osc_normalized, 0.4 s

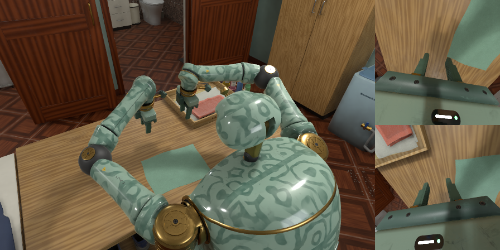R 602 -85 161, 19 -1 -98, -98 6 -19, 41. L 608 103 163, 20 -1 -98, -98 6 -20, 41. Base. Camera -111 364 795, 64 -42 -64, -54 -84 0

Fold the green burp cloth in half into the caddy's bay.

[-0.238, 0.048, -0.039, 0.012, 0.071, -0.273, 0.25, -0.019, -0.013, -0.035, 0.009, 0.068, -0.272, 0.25, 0.000, 0.000, 0.000]
